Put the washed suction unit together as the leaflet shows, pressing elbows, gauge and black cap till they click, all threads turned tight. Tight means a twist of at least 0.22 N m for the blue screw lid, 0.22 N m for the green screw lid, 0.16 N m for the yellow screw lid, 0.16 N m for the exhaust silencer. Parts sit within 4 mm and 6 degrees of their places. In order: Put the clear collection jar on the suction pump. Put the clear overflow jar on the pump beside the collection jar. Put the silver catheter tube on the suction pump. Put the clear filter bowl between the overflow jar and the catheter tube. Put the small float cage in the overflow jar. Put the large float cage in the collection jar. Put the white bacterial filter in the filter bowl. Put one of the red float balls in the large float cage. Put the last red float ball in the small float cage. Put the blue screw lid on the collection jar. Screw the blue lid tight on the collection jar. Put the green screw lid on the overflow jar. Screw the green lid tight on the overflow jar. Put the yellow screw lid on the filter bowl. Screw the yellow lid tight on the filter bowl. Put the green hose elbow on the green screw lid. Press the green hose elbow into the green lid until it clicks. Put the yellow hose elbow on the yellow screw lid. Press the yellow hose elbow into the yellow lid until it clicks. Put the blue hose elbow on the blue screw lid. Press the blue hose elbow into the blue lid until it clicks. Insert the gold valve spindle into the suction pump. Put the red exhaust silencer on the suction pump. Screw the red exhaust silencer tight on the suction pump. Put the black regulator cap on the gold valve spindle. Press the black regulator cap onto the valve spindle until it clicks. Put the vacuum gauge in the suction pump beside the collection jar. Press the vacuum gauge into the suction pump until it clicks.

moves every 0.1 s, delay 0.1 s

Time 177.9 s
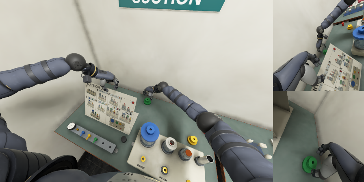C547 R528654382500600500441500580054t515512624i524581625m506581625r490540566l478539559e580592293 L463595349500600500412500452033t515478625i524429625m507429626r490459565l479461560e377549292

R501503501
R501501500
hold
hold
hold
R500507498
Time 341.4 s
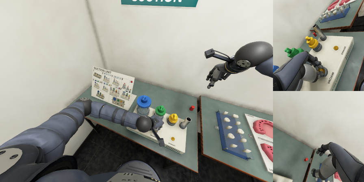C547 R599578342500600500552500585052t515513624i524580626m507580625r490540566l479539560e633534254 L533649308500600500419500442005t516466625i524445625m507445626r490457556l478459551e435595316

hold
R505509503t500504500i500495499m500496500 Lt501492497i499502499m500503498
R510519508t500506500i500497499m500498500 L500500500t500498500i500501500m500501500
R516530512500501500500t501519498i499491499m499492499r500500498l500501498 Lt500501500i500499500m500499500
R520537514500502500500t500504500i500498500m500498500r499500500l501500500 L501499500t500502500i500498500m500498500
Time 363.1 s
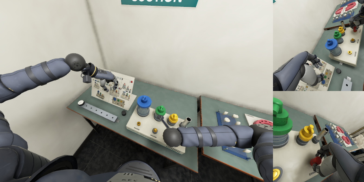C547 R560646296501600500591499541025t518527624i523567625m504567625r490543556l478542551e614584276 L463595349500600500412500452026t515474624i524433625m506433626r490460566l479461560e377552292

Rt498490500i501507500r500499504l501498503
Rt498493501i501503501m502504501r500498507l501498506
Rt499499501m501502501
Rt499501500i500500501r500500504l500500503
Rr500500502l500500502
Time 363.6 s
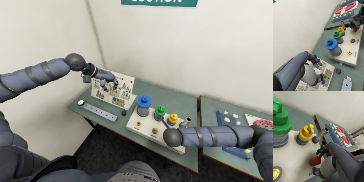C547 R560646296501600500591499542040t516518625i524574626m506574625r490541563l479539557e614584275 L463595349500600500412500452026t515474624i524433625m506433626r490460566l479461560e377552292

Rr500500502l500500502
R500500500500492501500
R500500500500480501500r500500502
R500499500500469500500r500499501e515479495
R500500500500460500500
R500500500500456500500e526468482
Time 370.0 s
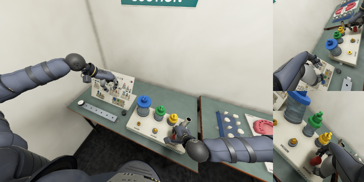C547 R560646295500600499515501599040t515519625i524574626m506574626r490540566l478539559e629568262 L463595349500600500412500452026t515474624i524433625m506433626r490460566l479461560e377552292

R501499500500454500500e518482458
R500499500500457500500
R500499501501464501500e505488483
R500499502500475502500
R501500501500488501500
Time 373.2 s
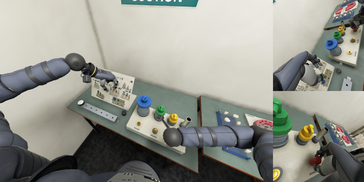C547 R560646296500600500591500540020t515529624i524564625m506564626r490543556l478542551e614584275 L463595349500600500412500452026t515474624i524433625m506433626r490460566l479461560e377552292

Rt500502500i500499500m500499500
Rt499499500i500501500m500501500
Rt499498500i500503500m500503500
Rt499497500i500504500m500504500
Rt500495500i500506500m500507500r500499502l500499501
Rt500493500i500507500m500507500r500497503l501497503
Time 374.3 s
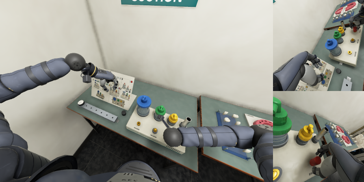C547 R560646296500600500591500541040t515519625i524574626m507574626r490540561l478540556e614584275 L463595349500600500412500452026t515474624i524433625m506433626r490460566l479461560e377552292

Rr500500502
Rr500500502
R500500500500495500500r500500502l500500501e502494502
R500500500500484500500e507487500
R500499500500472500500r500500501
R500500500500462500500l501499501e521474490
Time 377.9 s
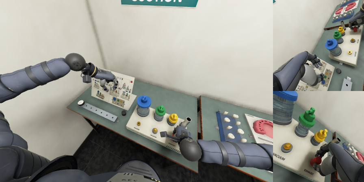C547 R560646296499600500554500584019t515530624i524564625m506564625r491540558l479540552e625584259 L463595349500600500412500452026t515474624i524433625m506433626r490460566l479461560e377552292

R500500499499536500500t501517494i498493498m500490496e476496539
R501500499500527500500t501517495r500501499l500501499e483477542
R501500499500515499500t501518494i498491497m499489495r500502499l500501499
R501499499t501520494m499488496
Rt502523492i499490497m499488495e500497502
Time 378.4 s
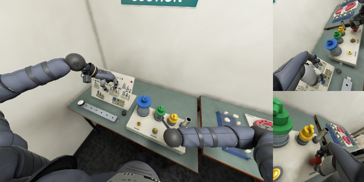C547 R560646295500600501591500541020t515529624i524564625m506564625r490542556l478541551e614584275 L463595349500600500412500452026t515474624i524433625m506433626r490460566l479461560e377552292

Rt502528489i498487496m500485494
Rt503532486i498485495m500483492
R500500500t503534486i497484495
hold
Rm498482492
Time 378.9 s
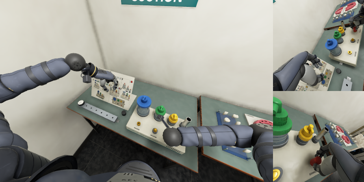C547 R560646296500600500592500540019t516530624i524564625m507564625r490543556l478542551e614583276 L463595349500600500412500452026t515474624i524433625m506433626r490460566l479461560e377552292

hold
Rt502526490i498488496m499487494
R501500499t501509498i499496499m501496499
Rt500499500i500501500m501501500
R501500499t500498500i500502500m501502500
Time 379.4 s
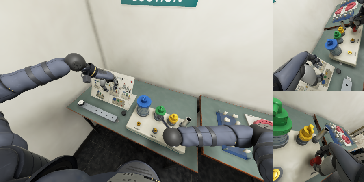C547 R560646296500600500591500540021t516529624i524564625m506564626r490543556l478542551e614583276 L463595349500600500412500452026t515474624i524433625m506433626r490460566l479461560e377552292

Rt500497500i500503500m501503500
Rt500497500i500504500m501504500
Rt499491500i500509500m500509500r500500503l500498504
Rt499493500i500507500m499507500r500499504l500499503
Rr500498507l501498506
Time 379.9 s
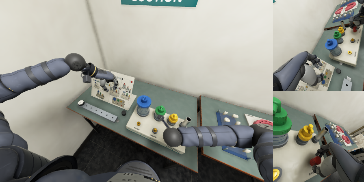C547 R560646296500600500591500540036t515521625i524572626m507572626r490542558l478541553e614583276 L463595349500600500412500452026t515474624i524433625m506433626r490460566l479461560e377552292

Rt500499500r500499504l501500503
Rr500501503l500500503
Rr500500502l500500502
R500500500500498500500r500500502
R500500500500488500500
R500500500500475500500r500499501l501500501
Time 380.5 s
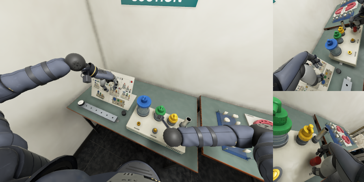C547 R560646296500600500591500541041t515519625i524574625m506575626r490541564l478540558e614583276 L463595349500600500412500452026t515474624i524433625m506433626r490460566l479461560e377552292

R500500500500464500500r500499501e518476492
R501499499500458500500r500499501
R500499499500455500500
R500500499500454501500e529475464
R500500499500454501500e531481451
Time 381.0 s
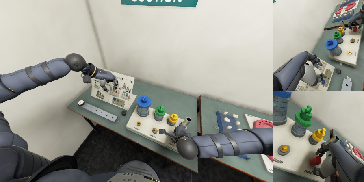C547 R560647296501600500547500588041t515519625i524574625m506575626r490540566l479540559e624572269 L463595349500600500412500452026t515474624i524433625m506433626r490460566l479461560e377552292

R500499499500455501500e527485447
R501499500500455501500e520483454
R501500501500455501500e514482465 L500500500
R500500501501461501500e508486477
R500499501501469501500e503490489
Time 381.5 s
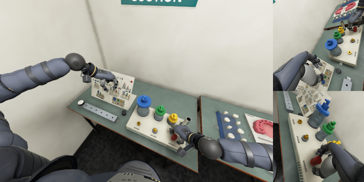C547 R560646296501600499464501593041t515519625i524574625m506575626r490540566l479540559e636561247 L463595349500600500412500452026t515474624i524433625m506433626r490460566l479461560e377552293

R501499501500482501500
hold
R500500500
hold
Rt500505500i499495500m500495500
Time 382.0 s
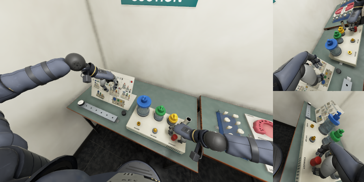C547 R560646296500600500439500579041t515519625i524574625m506575626r490540566l479540559e637558244 L463595349500600500412500452026t515474624i524433625m506433626r490460566l479461560e377552292

Rt500513500i499488500m500488500
Rt501515497i499493499m500492498r500500499
Rt500502500i500497500m500497500r500500501
Rt500506498i500496499m500495498
Rt503528490i498484495m499484494r500500498l500500499
Rt507547474i497474489m498474487l500500497
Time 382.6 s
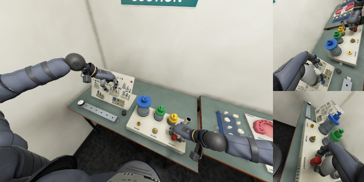C547 R560646296500600500439500579023t515528624i524566625m507566626r490540566l479540559e637558244 L463595349500600500412500452026t515474624i524433625m506433626r490460566l479461560e377552292

Rt509553464i496471486m498471483r500500497
R500499499500502500500t508551467i495473488m497473485r500500497l501500498
R499500499500512500500t508548471i493476490m496473486r500500497l501501498
R500500500500524499500t508543476i496477491m498476488r500500497l501501498
R500500500500536499500t506538482i499480493m499480491r500500497l500500498
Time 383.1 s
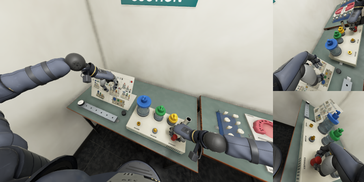C547 R560646295500600500445500583019t514531624i522564625m506564625r490540562l479540556e637560243 L463595349500600500412500452026t515474624i524433625m506433626r490460566l479461560e377552292

R501500501500543500500t502530487i501482494m503485493r500500497l500500498
R499500500500545501500t500524491i496486495m505493497l500500498e486529525
R498500500500546500500t499517495i497489497m503495498r500501498l500501498
R498500501499546499500t499514496i497491497m502496498
R499500501499546500500t500513497i497492498m502496499l500501499e471535534
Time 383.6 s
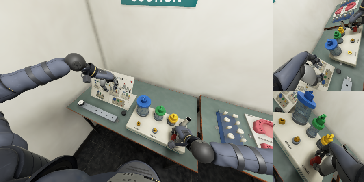C547 R560646296500600500518500598019t515530624i525564625m504562625r491540558l479541552e632575251 L463595349500600500412500452026t515474624i524433625m506433626r490460566l479461560e377552292

R500501500500546500500t502515496r499501499l500501499
R500501500499545499500t504522493i497489496m501492497e469531526
R499501500498540500500t504525491i498487496m500490496r499501499e473505537
R499501500499532499500t504525491r500502499e479480546
R500500500499518499500t504527490i497485495m500488495e487480532
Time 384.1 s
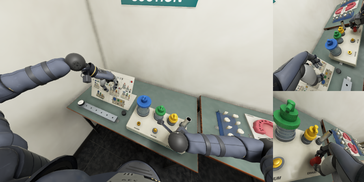C547 R560646296499600500580500559020t514529624i524564625m506563625r490541557l478542551e617588268 L463595349500600500412500452026t515474624i524433625m506433626r490460566l479461560e377552293

Rt505527490
hold
R501500500500500500500t505525491i497486495m500489496
hold
Rt505524491i497487495m500491496
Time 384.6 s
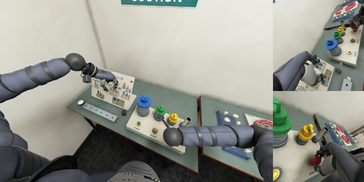C547 R560646296500600500592500540019t514529624i524564625m506563625r490543556l478542551e614583276 L463595349500600500412500452026t515474624i524433625m506433626r490460566l479461560e377552292

Rt503518494i498490497m500493497
Rt501506498i499497499m500498499
Rt500499500i500501500m500501500
R500501500t500498500i500502500m500502500
Rt500497500i500503500m500504500
Rt500497500i500504500m500504500
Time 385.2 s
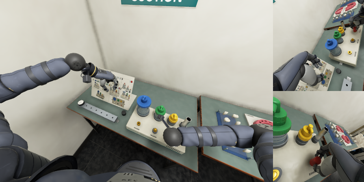C547 R560646296500600500592500540024t514526624i525566625m506565625r490543556l478542551e614583276 L463595349500600500412500452026t515474624i524433625m506433626r490460566l479461560e377552292

R500500500t501492500i499509500m500509500r500498504l501498502
Rt501494500i499507500r500499504l500499503
Rr500498507l501498506
Rl500499504
Rr500500503
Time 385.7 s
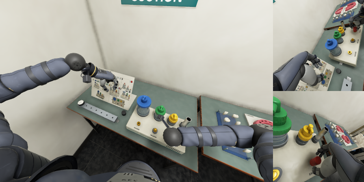C547 R560646296500600500592500540040t515519624i524575625m506574625r490541562l479540556e614584276 L463595349500600500412500452026t515474624i524433625m506433626r490460566l479461560e377552292

Rr500500502l500500502
R500500500500498500500r500500502
R500500500500488500500l500500502
R500500500500475500500r500500502e511483497
R500500500500464500500
R500499500500458500500e524471486
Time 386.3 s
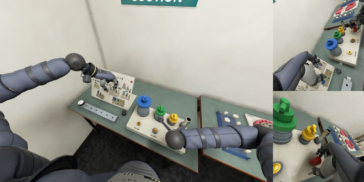C547 R560647296500600500583500556040t515519624i524575625m506574625r490541565l478540559e616580275 L463595349500600500412500452026t515474624i524433625m506433626r490460566l479461560e377552292

R500499499500455500500
R500500499500454501500e531475463
R500500499500454501500e532482450
R501499499500454501500e527483447
R501499500500454501500e520482454
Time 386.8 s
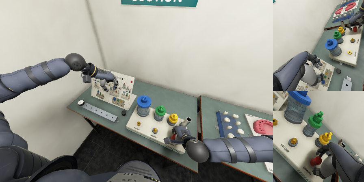C547 R560647296500600499515501599040t515519624i524575625m506574625r490541566l478540559e631567260 L463595349500600500412500452026t515474624i524433625m506433626r490460566l479461560e377552292

R501500500501456501500e513483465
R500500501501461501500e508487477
R500499501500469501500e503489490
R500499501500482501500
hold
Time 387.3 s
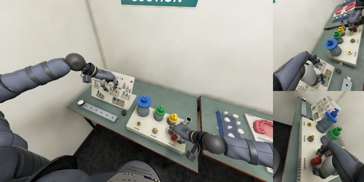C547 R560646295500600500443500582040t515519624i524575625m506574625r490541566l478540559e637559244 L463595349500600500412500452026t515474624i524433625m506433626r490460566l479461560e377552292

hold
hold
Rt500508500i500492500m500492500
Rt500512500i500488500m500489500
Rt500508500i500492500m500492500
Rt501514496i499493498m500494498r500500499
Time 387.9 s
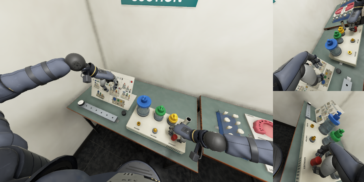C547 R560646296500600500439500579027t515525624i524568626m506568625r490541566l478540559e637558244 L463595349500600500412500452026t515474624i524433625m506433626r490460566l479461560e377552292

Rt504533486i498485494m499485493r500500497l501500498
Rt507549470i496475488m499475486
R500499500500507500500t508551466i496473487m499473485r500500497l501500497
R500499501500519499500t508551466i497471487m501473485r500500497
R501499502500530499500t506550467i499469486r500500497l500500498
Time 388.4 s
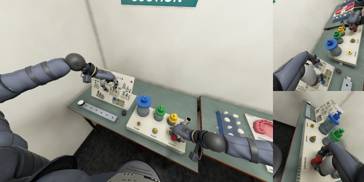C547 R560647295500600500442500581018t517532623i520565625m502564624r490540563l479540557e637559244 L463595349500600500412500452026t515474624i524433625m506433626r490460566l479461560e377552292

R500499501500539500500t503545473i497474489m502476488r500500497l500500498
R500500501500545500500t502540479i496479492m502479490r500500497l500501498
R500500501500546500500t500534484i496483494m501483492l500501498e482532529
R500500501500546500500t500528489i497487496m500486494r500501497l500501498
R501500501500546499500t501524491i497488496m498487495l500501498
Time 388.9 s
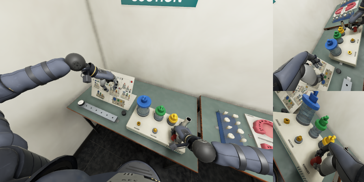C547 R560647296499600500510500600019t515531624i525563625m508566625r490540559l479541553e633573250 L463595349500600500412500452026t515474624i524433625m506433626r490460566l479461560e377552293

R502500501499547499500t501520493i498491497m500490496l500501498e470534531
R502500500499547499500t501518494i498493498m499491496r499501499
R501500499499542499500t502520493i498492497m499489495e472518529
R501500499499536499500t502526490i497489496m500487494r499501499e477489543
R502500499500525499500t503533486i497484494m500482492r500501499e485477540
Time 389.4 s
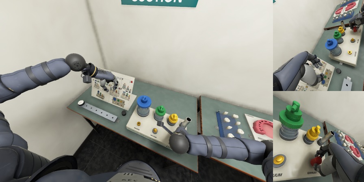C547 R560647296499600500581501559019t514530624i524564625m506566625r490542556l478542551e618590265 L463595349500600500412500452026t515474624i524433625m506433626r490460566l479461560e377552292

R502499499500512499500t504538481i497481492m499480490
Rt505540479i497480492m499479490
Rt505540480i496481493r500501500
Rt505539481i495482493
R500500500
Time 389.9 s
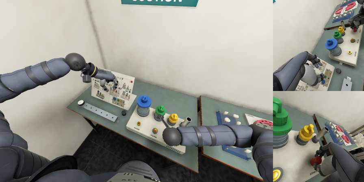C547 R560646296500600500592500539018t515530624i526562625m508565625r490543556l478542551e614584276 L463595349500600500412500452026t515474624i524433625m506433626r490460566l479461560e377552292

hold
R501500499
hold
Rt503525491i498489496m498487495
Rt500504499i500498499m499498499
R502500498t500499500i500501500m500501500
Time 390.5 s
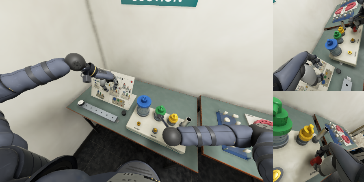C547 R560646296500600500592500539019t514530624i525563625m508565625r490543556l478542551e614584276 L463595349500600500412500452026t515474624i524433625m506433626r490460566l479461560e377552292

Rt500498500i499503500m501502500
Rt500497500i499503500m501503500
Rt499494500i500506500m500506500r500499501l500499501
R500500500t500490500i500509500m499507500r500500503
Rt500493500i499507500m498505500r500499504l501498505
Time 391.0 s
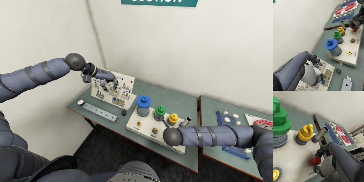C547 R560646296500600500592500539031t514524624i525569625m508571625r490543557l478541551e614584276 L463595349500600500412500452026t515474624i524433625m506433626r490460566l479461560e377552292

Rt501497500r500497505l501499504
Rr500498506
Rl501499503
Rr500501503
R500500500500495500500r500500502l500499502
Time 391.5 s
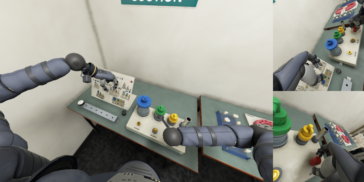C547 R560646296500600500592500540041t515519624i524574625m507574625r490540564l479539557e614584276 L463595349500600500412500452026t515474624i524433625m506433626r490460566l479461560e377552292

R500500500500484500500l500500502
R501500500500472500500e514480496
R501499499500462500500
R500499499500456500500e526469484
R500500499500455501500
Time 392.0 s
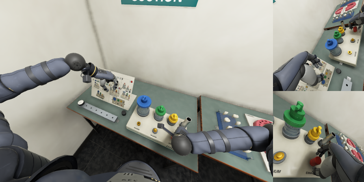C547 R560646296500600500564500577041t515519624i524574625m507574625r490540566l479539559e619577273 L463595349500600500412500452026t515474624i524433625m506433626r490460566l479461560e377552292

R500500500500455501500e531478459
R500499499500454501500e530484447
R500499499500454500500e526485448
R501500500501454501500e518483456
R501500501500457501500e513483467
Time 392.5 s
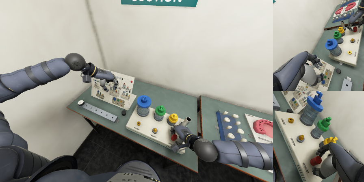C547 R560646295501600499484501599041t515519624i524574625m507574625r490540566l479539559e634565253 L463595349500600500412500452026t515474624i524433625m506433626r490460566l479461560e377552293

R501499501500463501500
R500499501501473501500e504489491
R500500501500486501500
hold
R500500500500500500500
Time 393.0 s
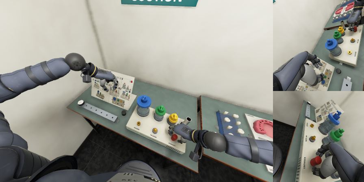C547 R560646296500600500439500579041t515519624i524574625m507574625r490540566l479539559e637558244 L463595349500600500412500452026t515474624i524433625m506433626r490460566l479461560e377552292

hold
hold
Rt500506500i500495500m500494500
Rt500512500i500489500m500488500
Rt500511500i500489500
Rt501510498i499496499m499496498
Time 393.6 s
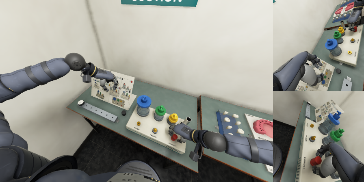C547 R560646296500600500439500580030t515524624i524569625m507569625r490540566l479539559e637558244 L463595349500600500412500452026t515474624i524433625m506433626r490460566l479461560e377552292

Rt503527489i498489496m499488494r500500498l500501498
Rt506546474i497479491m499478488r500500497l501500497
R500499500500504500500t508551466i497473488m499473485l501500497
R499499500500516500500t508549468r500500497l501500498
R499499500500528500500t508550467i498470487m497471485r500500497l500500498
